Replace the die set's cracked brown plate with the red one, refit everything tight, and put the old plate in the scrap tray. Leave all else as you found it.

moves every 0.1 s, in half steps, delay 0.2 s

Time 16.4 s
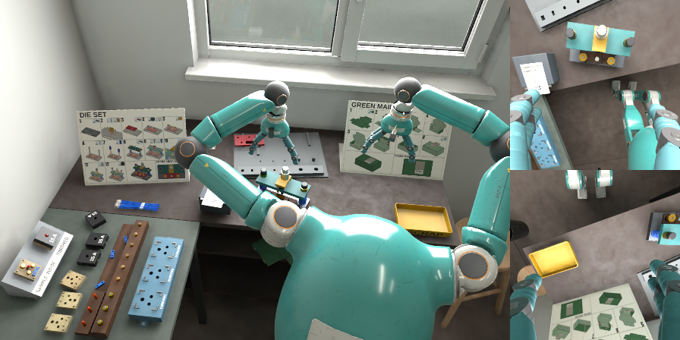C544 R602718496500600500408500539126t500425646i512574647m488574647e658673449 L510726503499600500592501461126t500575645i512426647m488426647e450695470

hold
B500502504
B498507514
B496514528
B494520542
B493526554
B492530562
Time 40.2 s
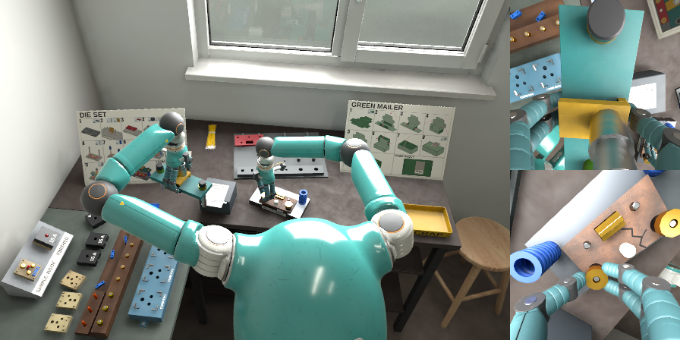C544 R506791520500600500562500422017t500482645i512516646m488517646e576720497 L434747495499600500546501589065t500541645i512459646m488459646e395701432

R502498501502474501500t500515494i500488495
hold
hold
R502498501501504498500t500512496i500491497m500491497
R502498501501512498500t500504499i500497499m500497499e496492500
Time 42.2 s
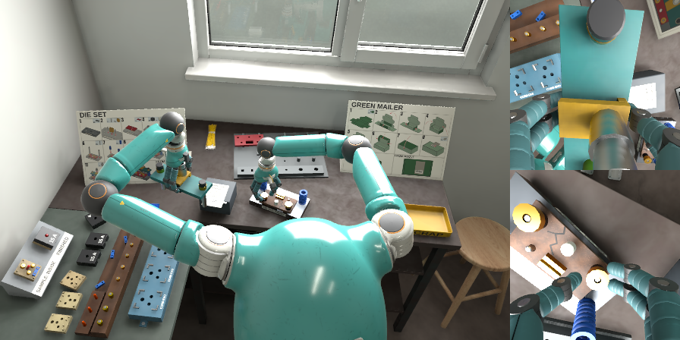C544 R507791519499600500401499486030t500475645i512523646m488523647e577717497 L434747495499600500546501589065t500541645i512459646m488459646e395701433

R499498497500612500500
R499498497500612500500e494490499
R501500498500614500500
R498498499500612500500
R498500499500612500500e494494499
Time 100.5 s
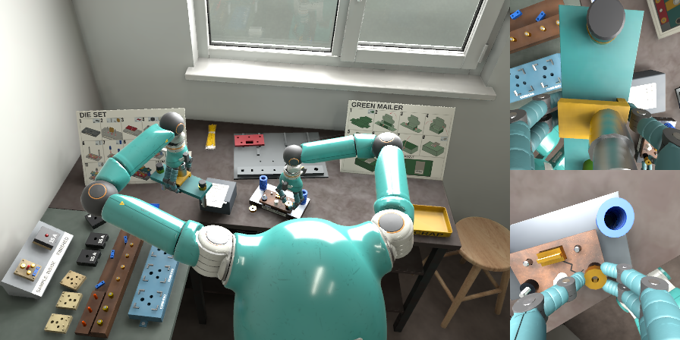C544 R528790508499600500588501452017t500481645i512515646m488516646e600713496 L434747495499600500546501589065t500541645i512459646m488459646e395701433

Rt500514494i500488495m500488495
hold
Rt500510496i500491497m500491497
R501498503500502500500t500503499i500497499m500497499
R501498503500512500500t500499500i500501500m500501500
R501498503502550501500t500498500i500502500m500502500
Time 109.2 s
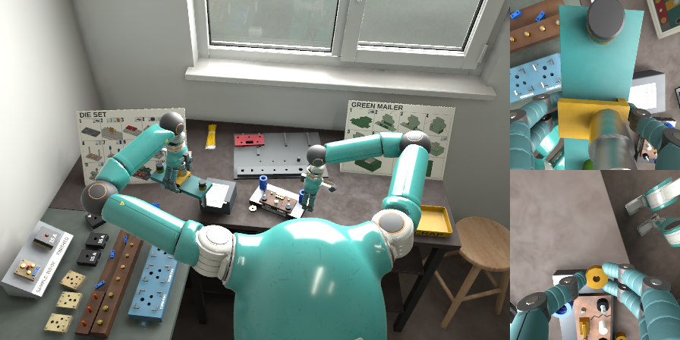C544 R549785501499600500442500419016t500483646i512516647m488516646e621705488 L434747495499600500546501589065t500541645i512459646m488459646e395701433

R524526491500594500500
R516538494500596500500
R507538499500594500500e498518504
R503540499500594500500e491518507
R500536500501588498500e492520508
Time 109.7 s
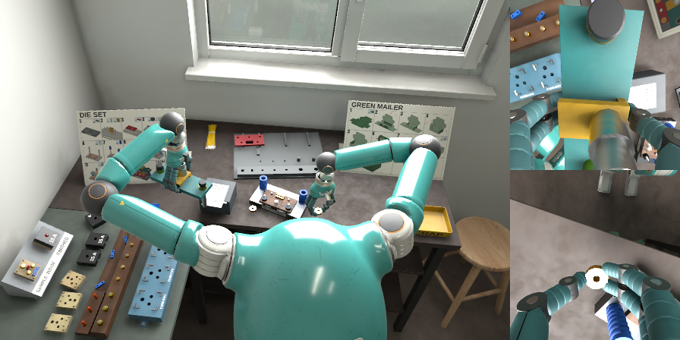C544 R555792499499600500400499493016t500483646i512516647m488516646e625709486 L434747495499600500546501589065t500541645i512459646m488459646e395701433

R501534498500560500500e493520506
R502530496500530500500
R501514498
R501504498
hold
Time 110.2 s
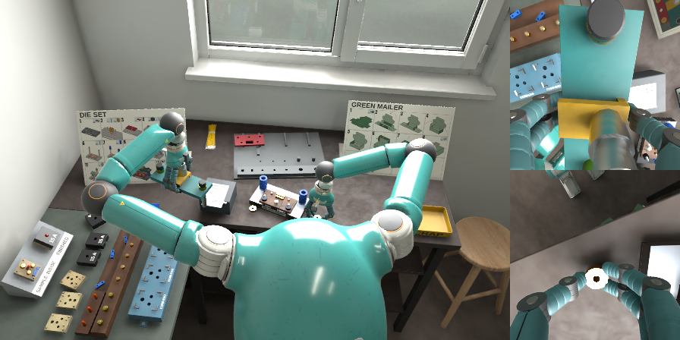C544 R555801499500600500411500546016t500483646i512516647m488516646e623713488 L434747495499600500546501589065t500541645i512459646m488459646e395701433

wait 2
Rt500512495i500490496m500490496
Rt500504499i500497499m500497499
R500496500t500499500i500501500m500501500
R500494500t500498500i500502500m500502500
R501484498t500497500i500503500m500503500
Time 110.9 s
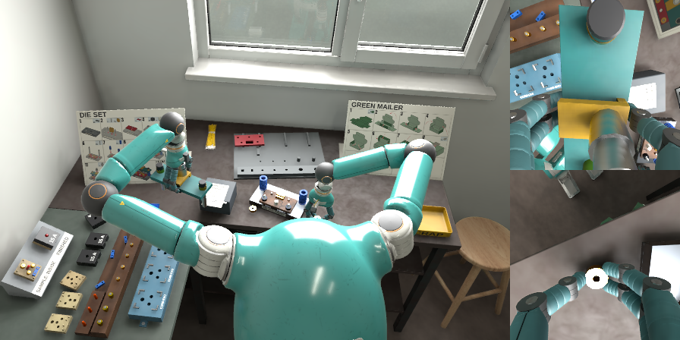C544 R555801499500600500411500545019t500481646i512517647m488517647e623713488 L434747495499600500546501589065t500541645i512459646m488459646e395701433

R501470498t500496500i500504500m500504500
R500448500i500504500m500504500
R495436502t500498499i500502500
R479442508m500501500
R459456515500502500500
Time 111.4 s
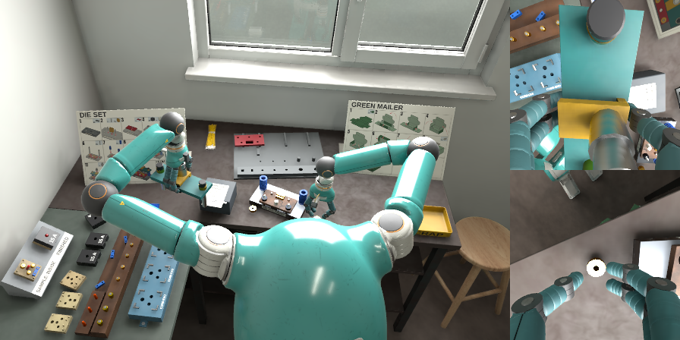C544 R554789499500600500411499545029t500477646i512522647m488522647e625708486 L434747495499600500546501589065t500541645i512459646m488459646e395701433

R437478521
R421492527e420500533
R418500528e419504531
R425500527e424506524 L501490498501500498500
R445504518
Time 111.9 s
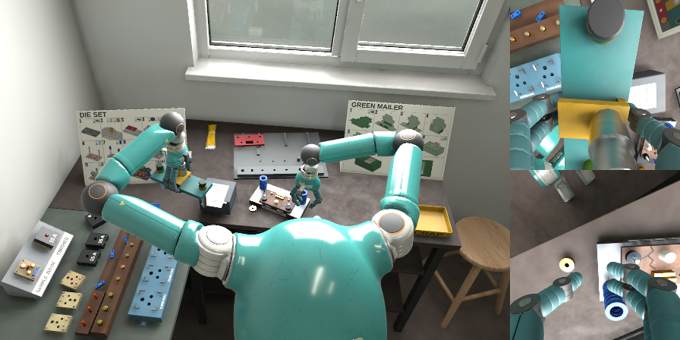C544 R538785505500600500411500546029t500476645i512522647m488522647e609706493 L434747495499600500546501589065t500541645i512459646m488459646e395701433

R465504511
R482502506
hold
hold
R503500499
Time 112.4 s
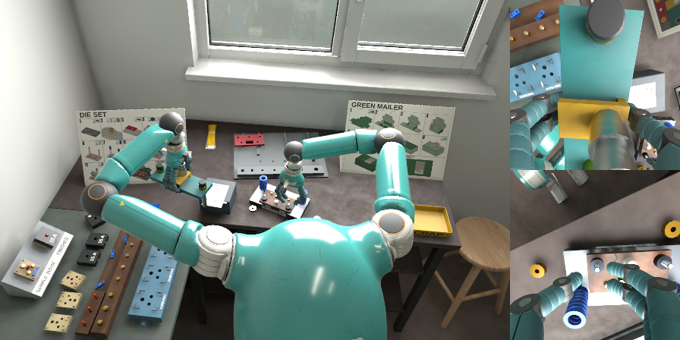C544 R529785508500600500411500546029t500476645i512522647m488522647e600708495 L434747495500600500546500589065t500541645i512459646m488459646e395701432

R503502499
R501510498
R499520497
R499526497
R500528500
R500526500
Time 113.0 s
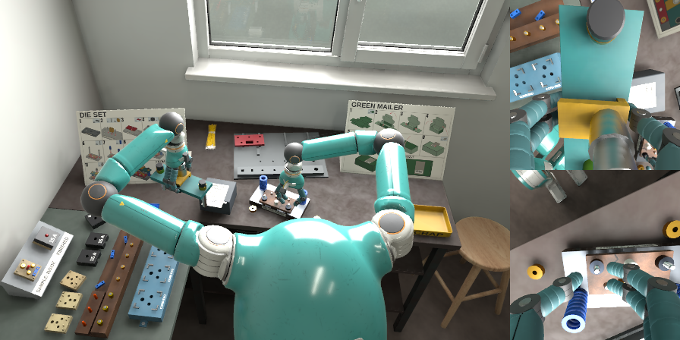C544 R529788508500600500411500546029t500476645i512522647m488522647e600710496 L434747495500600500546500589065t500541645i512459646m488459646e395701432

R501520498
R501512498
hold
R501500498
hold
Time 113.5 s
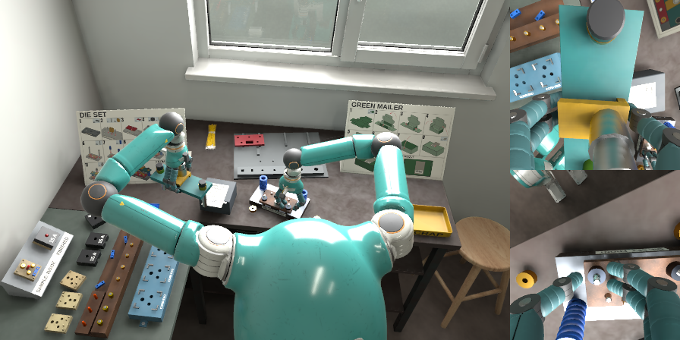C544 R528794508500600500411500546028t500476645i512522647m488521647e599713496 L434747495500600500546500589065t500541645i512459646m488459646e395701432

Rt500504500i500496500m500496500
Rt500505500i500495500m500495500
Ri500495500m500495500
Rt500505500i500495500m500496500
Rt500502499i500498499m500498499
Rt500506498i500495498m500495498
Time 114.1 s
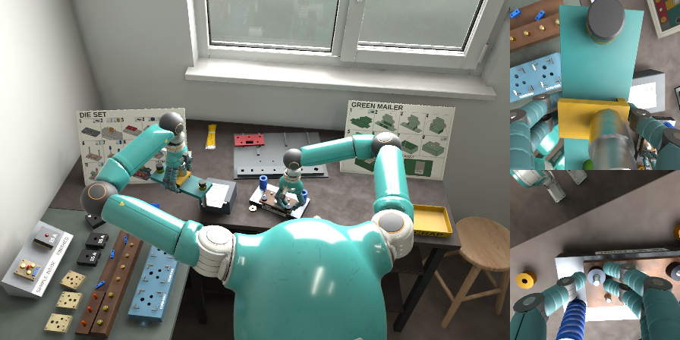C544 R528794508500600500411500546018t500482645i512517647m488516647e599713496 L434747495500600500546500589065t500541645i512459646m488459646e395701432

Rt500509497i500493498m500493498
Rt500510497i500492498m500493498
hold
Ri500492497m500494498
Ri500491497
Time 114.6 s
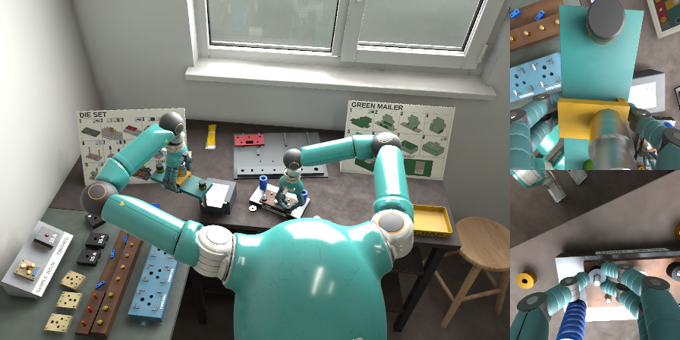C544 R529794508500600500411500546012t500485645i512515646m488513646e599713496 L434747495500600500546500589065t500541645i512459646m488459646e395701432

hold
hold
R500498500
R500494500
R502484501
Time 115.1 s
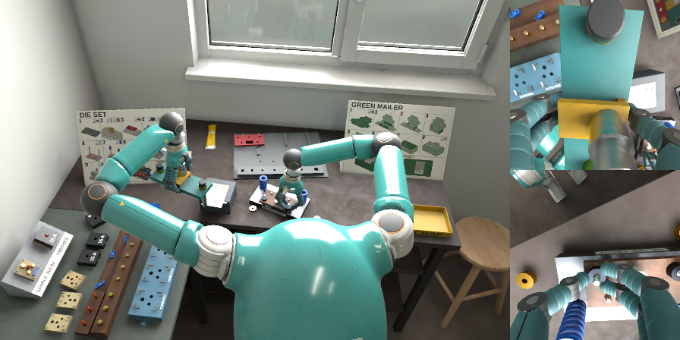C544 R528794508500600500411500546012t500485645i512515646m488513645e599713496 L434747495500600500546500589065t500541645i512459646m488459646e395701432

R503476499
R501472498
R499470497
R492470492e494476498
R482472486
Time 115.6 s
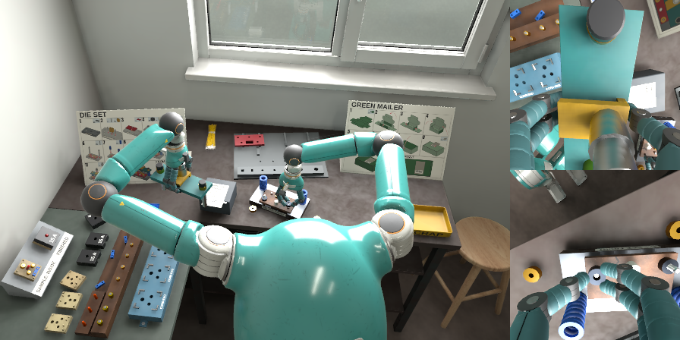C544 R528788508500600500411500546012t500485645i512515646m488513645e600710496 L434747495500600500546500589065t500541645i512459646m488459646e395701432

R466486472
R454504461
R458530465
R473554477
R489566489
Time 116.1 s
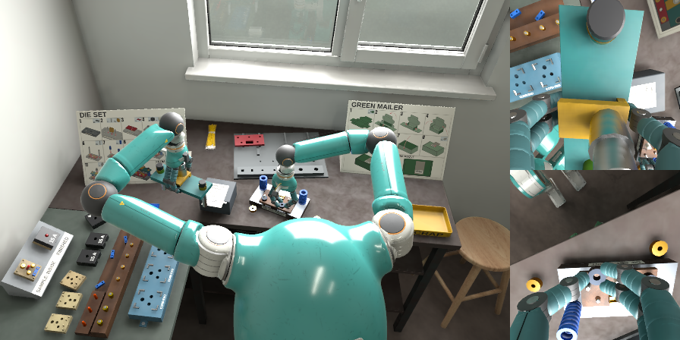C544 R520787501500600500411500546012t500485645i512515646m488513645e592709497 L434747495500600500546500589065t500541645i512459646m488459646e395701432

R500562496
R501548498e495524502
R501532498e497514501
R501514498e496506500
R502504501
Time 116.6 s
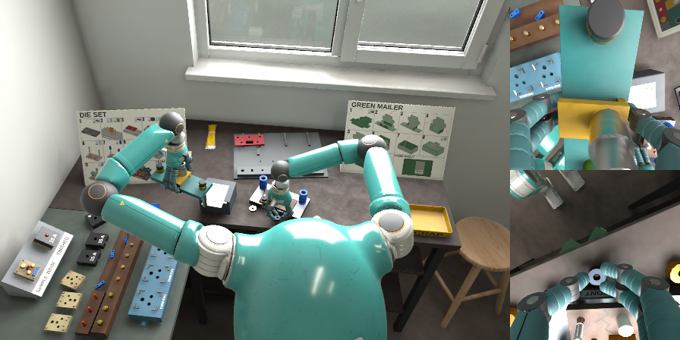C544 R518801500500600500411500546012t500485645i512515646m488513645e588717498 L434747495500600500546500589065t500541645i512459646m488459646e395701432

hold
hold
R501498498
Rt500507497i500494498m500496499
Rt500502499i500498499m500499499
R500498500t500499500i500501500m500501500
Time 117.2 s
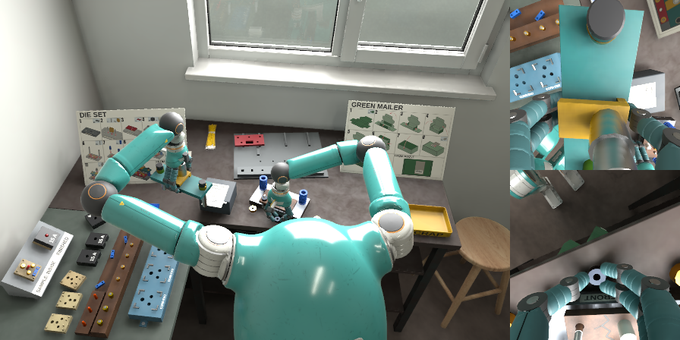C544 R518802500500600500411500546012t500485645i512515646m488513646e588717498 L434747495500600500546500589065t500541645i512459646m488459646e395701432

R500496500t500498500i500502500m500502500
R501492498t500497500i500503500m500503500
R501480498t500496500i500504500m500504500
R500468500500504500500t500496500i500504500m500506500
R500456500500532500500t500497500i500503500m500505501
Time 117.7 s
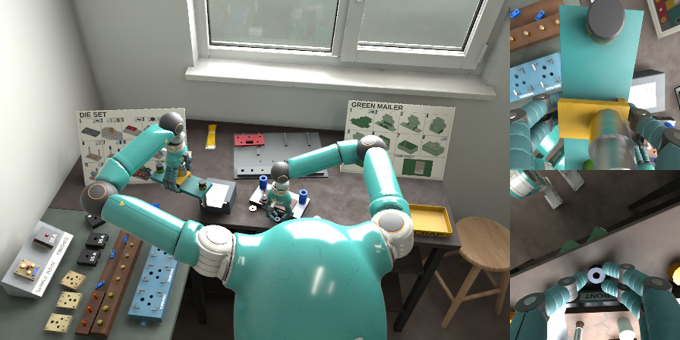C544 R518800500500600500411500546019t500481645i512518646m488516646e589716497 L434747495500600500546500589065t500541645i512459646m488459646e395701432

R500448500500562500500t500498500i500502500m500504501
R497448507500580500500e503468497
R491452516500590500500i500501500e493466497
R484468528498592499500e481478498
R475482537500592500500e472488499
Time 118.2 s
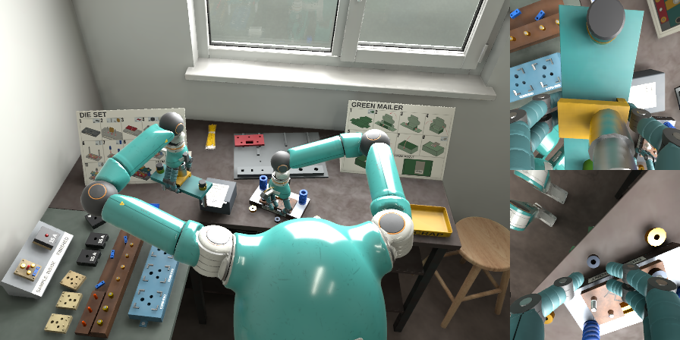C544 R517787502499600500449500586027t500478645i512521647m488521646e589709497 L434747495500600500546500589065t500541645i512459646m488459646e395701432

R471492542500592500500
R470496544500592500500
R474502541500590500500
R474502541500588500500e466504498
R475502537500580500500e464502498
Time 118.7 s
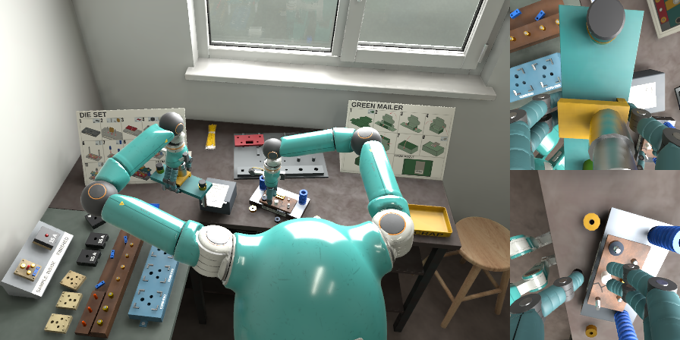C544 R510785513499600499531501595027t500478645i512522647m488521646e581708497 L434747495500600500546500589065t500541645i512459646m488459646e395701432

R480504531503564499500e468502497
R488502517503538499500
hold
hold
hold
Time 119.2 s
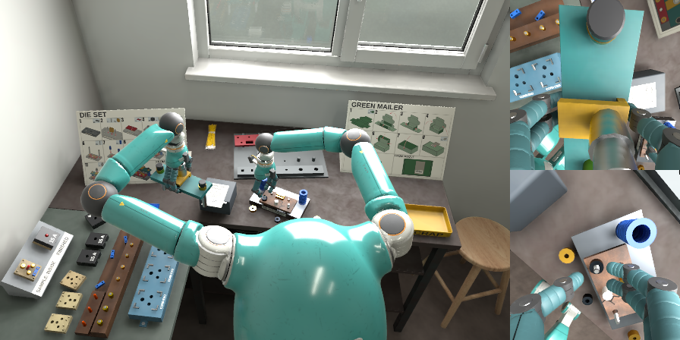C544 R505786519500600500571500570027t500478645i512522647m488521646e574709496 L434747495500600500546500589065t500541645i512459646m488459646e395701432

R503510499
R504520500
R504528500
R503528499
R501526498
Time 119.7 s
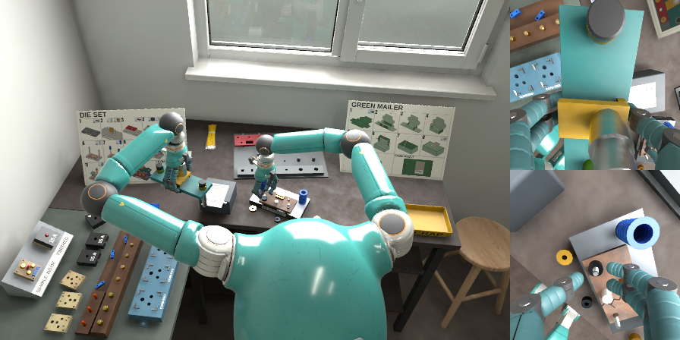C544 R506790519500600500571500570027t500478645i512522647m488521646e574711497 L434747495500600500546500589065t500541645i512459646m488459646e395701432

R500520500
hold
R501504498
hold
Rm500501500
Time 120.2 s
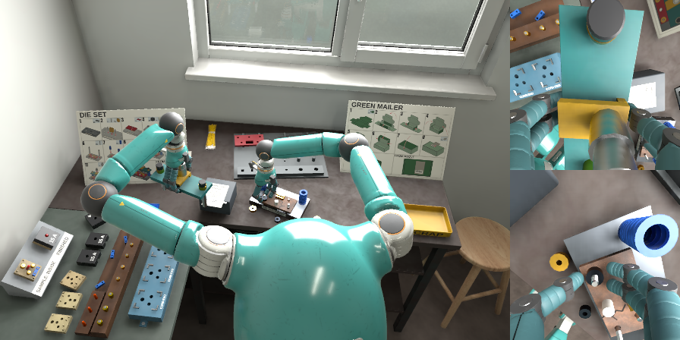C544 R506793519500600500571500570027t500478645i512522646m488521646e574714497 L434747495500600500546500589065t500541645i512459646m488459646e395701432

Rt500503500i500496500m500496500
Rt500504500
Ri500495500m500495500
R501500498499500502500t500504500i500496500m500496500
Rt500501500i500499500m500499500
Rt500505499i500497499m500496499
Rt500508497i500494498m500494498
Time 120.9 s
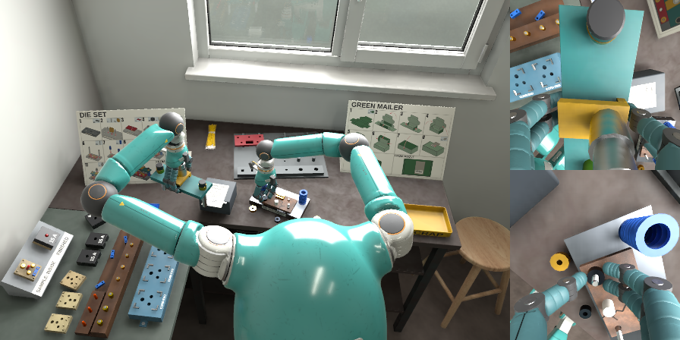C544 R506793519499600500571501570017t500482645i512517646m488516646e574714497 L434747495500600500546500589065t500541645i512459646m488459646e395701432

Rt500510497i500493498m500493498
Rt500509497i500493498m500494498
hold
Rt500509497m500494498
hold
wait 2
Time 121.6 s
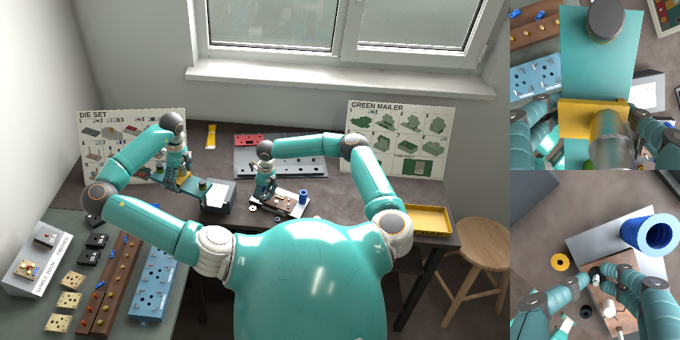C544 R506794519499600500571501570011t500485645i512514646m488513645e574714497 L434747495500600500546500589065t500541645i512459646m488459646e395701432

R502498501
R501494498
R501484498
R501474498500498500500
R500468500500490500500
R501466498500478500500
R502468486500452500500e505476498
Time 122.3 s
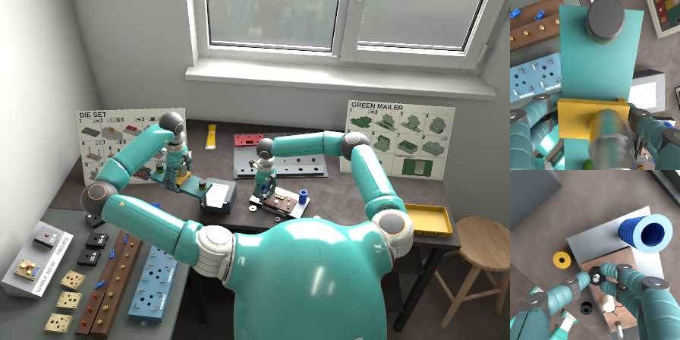C544 R506790519499600500570501571011t500485645i512514646m488513645e575712497 L434747495500600500546500589065t500541645i512459646m488459646e395701432

R502474470500424500500
R503486458500410500500
R504500454499406502500
R504516456499404502500t500508497m500495499e510508502
R502530464500402500500
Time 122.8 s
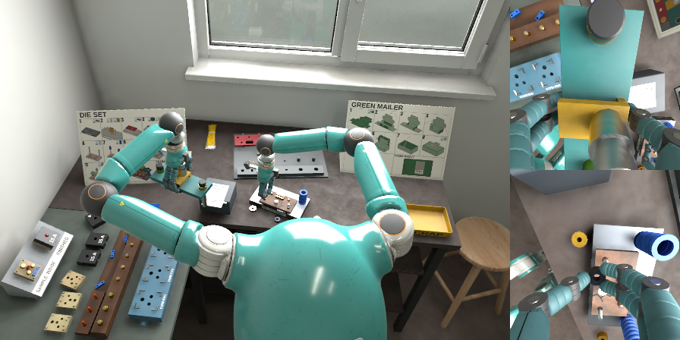C544 R506784512499600500518500598011t500485645i512514646m488513645e578709497 L434747495500600500546500589065t500541645i512459646m488459646e395701432

R501540477500402500500
R500546489499404502500t500507497i500495498m500495498
R500548496499406502500t500506498i500495499m500496499e493530501
R501548498500412500500t500505498i500496499
R501540498500438500500m500497499
